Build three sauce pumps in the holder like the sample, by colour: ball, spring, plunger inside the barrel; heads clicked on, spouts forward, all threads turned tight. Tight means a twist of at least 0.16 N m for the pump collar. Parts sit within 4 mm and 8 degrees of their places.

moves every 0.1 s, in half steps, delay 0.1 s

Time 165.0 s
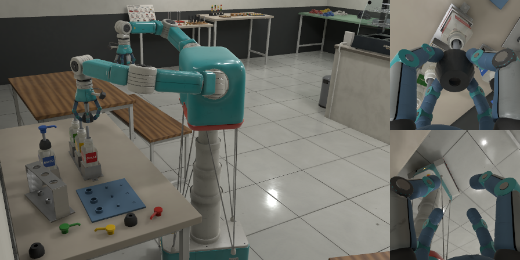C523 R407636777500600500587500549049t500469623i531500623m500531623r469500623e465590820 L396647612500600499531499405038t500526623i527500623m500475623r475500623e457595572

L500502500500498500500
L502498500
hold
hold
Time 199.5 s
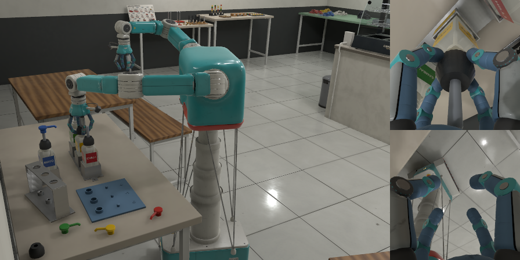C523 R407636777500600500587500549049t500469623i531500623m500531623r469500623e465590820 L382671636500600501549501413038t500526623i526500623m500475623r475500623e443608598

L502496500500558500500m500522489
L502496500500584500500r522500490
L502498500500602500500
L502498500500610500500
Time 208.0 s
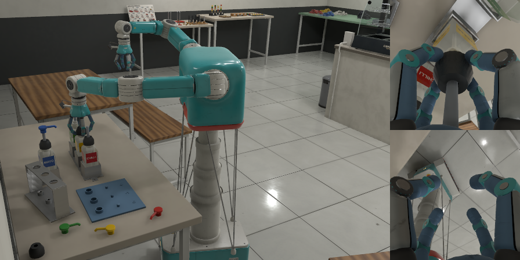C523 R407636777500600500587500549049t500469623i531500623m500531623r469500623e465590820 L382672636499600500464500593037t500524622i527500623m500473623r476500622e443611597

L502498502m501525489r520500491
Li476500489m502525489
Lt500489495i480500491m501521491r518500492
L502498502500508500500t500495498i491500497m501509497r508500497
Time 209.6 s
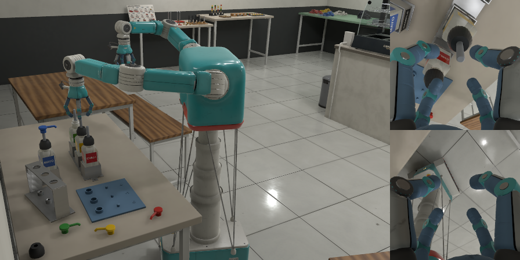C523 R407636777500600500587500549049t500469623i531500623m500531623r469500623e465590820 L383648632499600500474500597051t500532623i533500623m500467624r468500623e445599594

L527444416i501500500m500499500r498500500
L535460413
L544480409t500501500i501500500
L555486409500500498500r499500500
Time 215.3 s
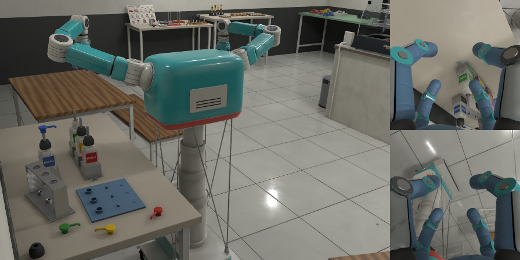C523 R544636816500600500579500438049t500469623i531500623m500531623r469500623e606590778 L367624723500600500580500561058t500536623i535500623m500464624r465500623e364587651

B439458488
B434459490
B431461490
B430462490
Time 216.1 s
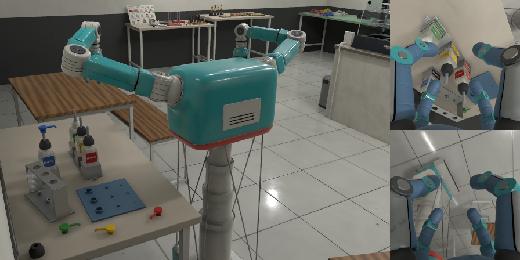C523 R565636772500600500582500443049t500469623i531500623m500531623r469500623e629590739 L394624668500600500576500566058t500536623i535500623m500464624r465500623e395587597

B452469487
B460470486
B470471484
B481471482
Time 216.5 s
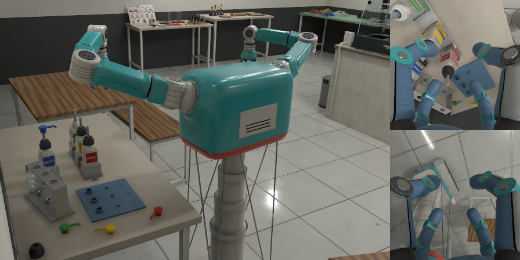C523 R573636756500600500584500445049t500469623i531500623m500531623r469500623e638590725 L405623648500600500574500567058t500536623i535500623m500464624r465500623e408587577

B491472480
hold
hold
hold
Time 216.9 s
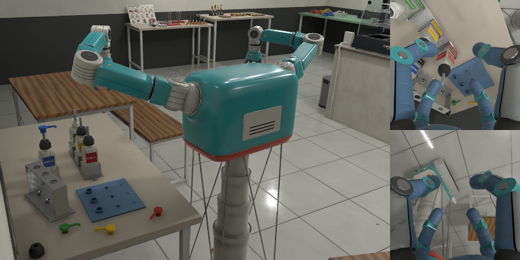C523 R580636752500600500582500443049t500469623i531500623m500531623r469500623e644590719 L408624649500600500576500565058t500536623i535500623m500464624r465500623e409587578

L502496492
R501496496
hold
hold
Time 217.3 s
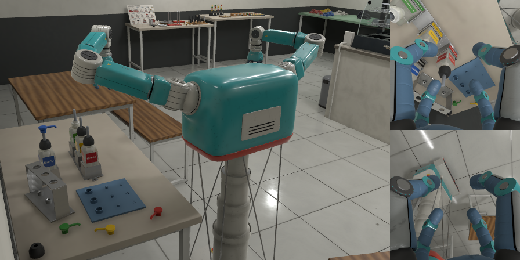C523 R580636752500600500582500442049t500469623i531500623m500531623r469500623e644590718 L408624649500600500576500565058t500536623i535500623m500464624r465500623e409587578

hold
hold
B500500502
B500500511
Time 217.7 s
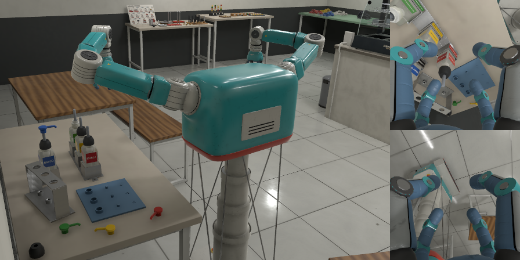C523 R580636752500600500582500443049t500469623i531500623m500531623r469500623e644590719 L408624649500600500576500565058t500536623i535500623m500464624r465500623e409587578

B498500525
L501496494 B496501542
R501496494 B497502555
B497504561
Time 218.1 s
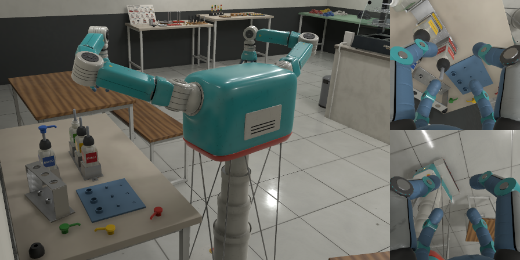C523 R570636755500600500586500449049t500469623i531500623m500531623r469500623e637590726 L407624639500600500571500570058t500536623i535500623m500464624r465500623e413587569

R493500503 L496502501 B498505564
B499506558
B500508543
R502498500 L500498502 B500510525
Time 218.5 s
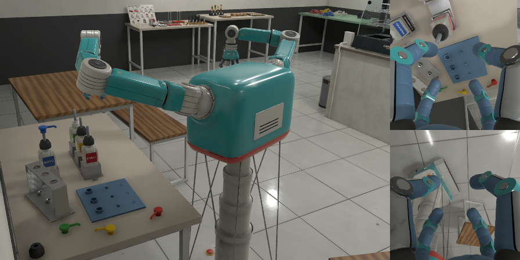C523 R546636756500600500593500464049t500469623i531500623m500531623r469500623e617590740 L406624614500600500558500582058t500536623i535500623m500464624r465500623e424587546

hold
R506496501 L504496503
hold
hold
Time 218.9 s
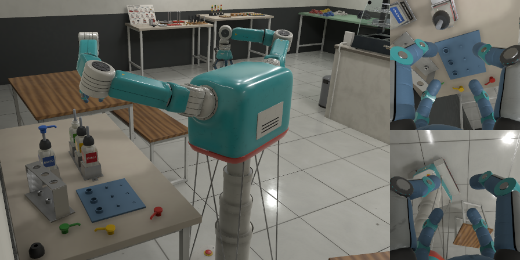C523 R541636757500600500595500468049t500469623i531500623m500531623r469500623e612590743 L406624609500600500554500584058t500536623i535500623m500464624r465500623e427587541

hold
hold
R502498498
hold
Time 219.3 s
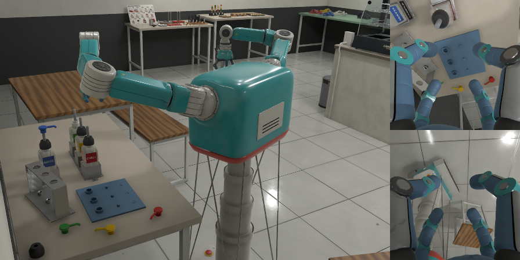C523 R541636757500600500595500468049t500469623i531500623m500531623r469500623e612590743 L406624609500600500554500584058t500536623i535500623m500464624r465500623e427587541

hold
hold
L500504488 B500500500
L497510475500498500500
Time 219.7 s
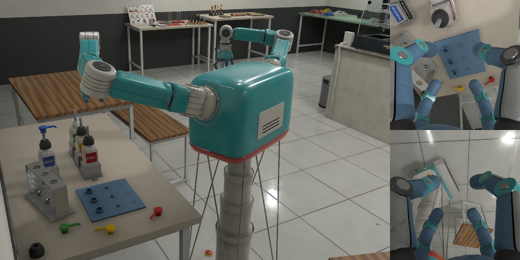C523 R541636756500600500595500468049t500469623i531500623m500531623r469500623e612590743 L406624608500600500554500584058t500536623i535500623m500464624r465500623e428587541

L496520448500496500500
L491534433500496500500
L485546420500496500500
R502498498 L487546410500494500500
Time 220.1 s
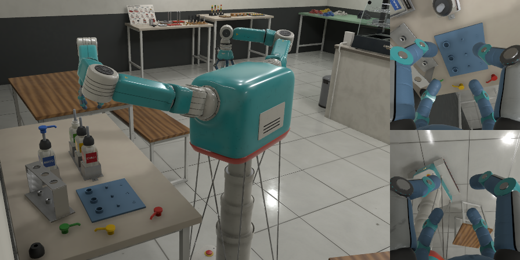C523 R541636756500600500595500469049t500469623i531500623m500531623r469500623e612590742 L405629599500600500552500585058t500536623i535500623m500464624r465500623e431588532

R505496497 L488546406500494500500
L488548406500494500500
L486548406500494500500
L486548407500496500500
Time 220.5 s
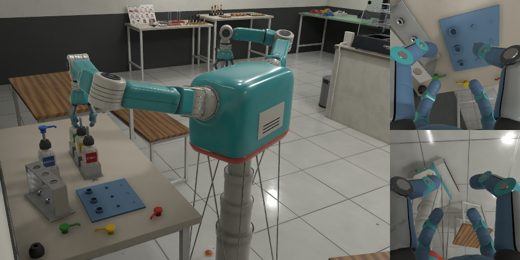C523 R541636756500600500595500469049t500469623i531500623m500531623r469500623e612590743 L401640579500600500548500587058t500536623i535500623m500464624r465500623e440589517

L486548407500494500500
L488548408500494500500
L488546408500494500500
L486548406500494502500
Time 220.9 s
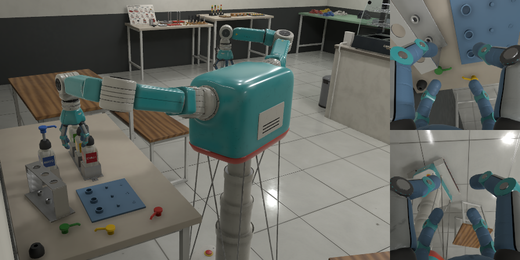C523 R541636756500600500595500469049t500469623i531500623m500531623r469500623e612590743 L398651559500600500545499589058t500536623i535500623m500464624r465500623e449588508

L486548406498494502500
L486548406498494500500
L488548408500494500500
L488548408500494500500
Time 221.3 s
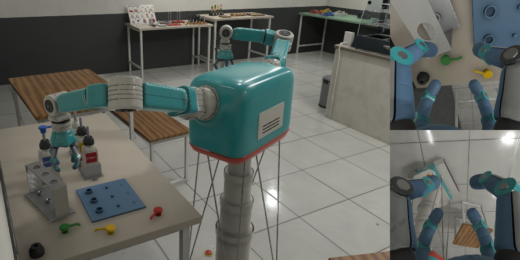C523 R541636756500600500595500469049t500469623i531500623m500531623r469500623e612590743 L394662539500600500541500591058t500536623i535500623m500464624r465500623e455587505

L488550408500494500500
L488552408
R498498500 L488554408500496502500
L487556410500494502500
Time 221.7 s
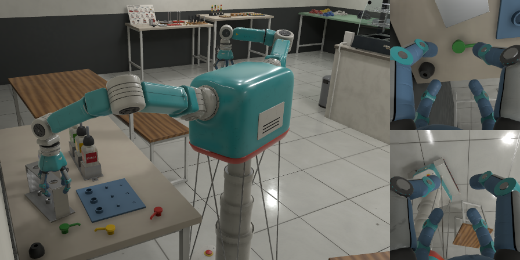C523 R542636756500600500595500468049t500469623i531500623m500531623r469500623e612590743 L391674519500600500537500593058t500536623i535500623m500464624r465500623e454588505

L487554412500494500500
L488554414500494500500
L489552420
L489546433498496500500
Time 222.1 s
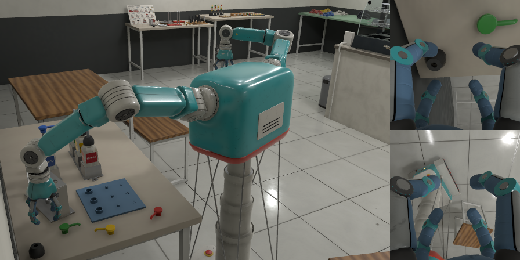C523 R541636756500600500595500468049t500469623i531500623m500531623r469500623e612590743 L388686500500600501533499595058t500536623i535500623m500464624r465500623e449593507

L492538458
L497528483
L501514494e492506511
hold
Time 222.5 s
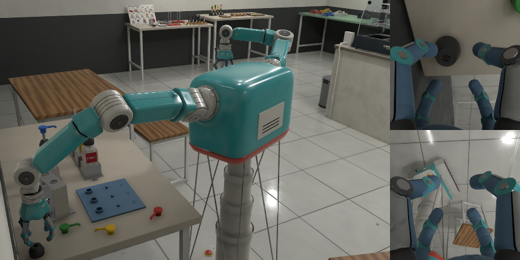C523 R541636756500600500595500468049t500469623i531500623m500531623r469500623e612590743 L386695491500600500531500595058t500536623i535500623m500464624r465500623e443601510

hold
hold
L497508495
L492520490
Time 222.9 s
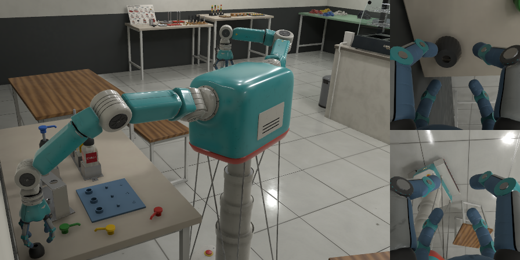C523 R541636756500600500595500468049t500469623i531500623m500531623r469500623e612590743 L386696490500600500531500595058t500536623i535500623m500464624r465500623e442601510

L491534492
L495542495
L498538498
L500528500
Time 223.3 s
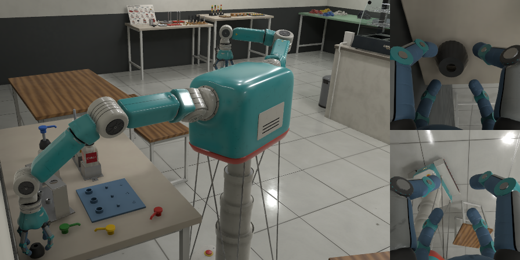C523 R541636756500600500595500468049t500469623i531500623m500531623r469500623e612590743 L384703489500600500531500595058t500536623i535500623m500464624r465500623e439608513

L502514500
L502504500
hold
hold
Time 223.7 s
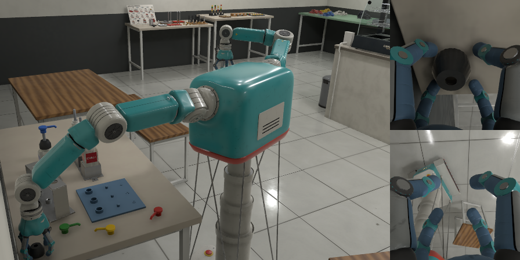C523 R541636756500600500595500468049t500469623i531500623m500531623r469500623e612590743 L384707489500600500531500595058t500536623i535500623m500464624r465500623e438611514

Lt500495500i494500500m500506500r505500500
L500498500502502500500
Lt500495500m500506500r505500500
Lt500495500i494500500m500506500r505500500
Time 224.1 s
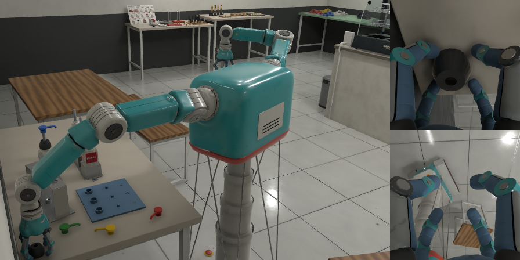C523 R541636756500600500595500468049t500469623i531500623m500531623r469500623e612590743 L384707489500600500531500595051t500532623i532500623m500468624r467500623e438612514

Lt500495500i494500500m500506500r505500500
Lt500495500i494500500m500506500r505500500
Lt500495500i494500500m500506500r505500500
Lt500497499i495500498m500506498r505500498
